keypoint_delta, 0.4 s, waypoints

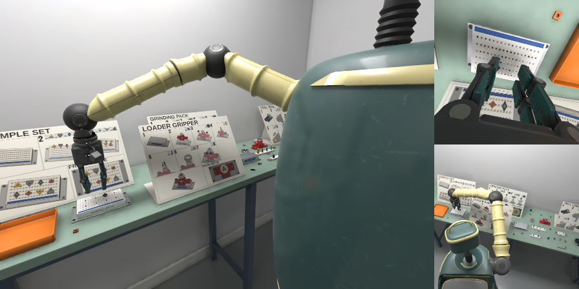R -424 307 601, -5 100 7, -85 -1 -52, 34. Base. Camera 1276, -1 28 96, 100 2 0

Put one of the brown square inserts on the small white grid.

R501497459519499478504500527 B500500500
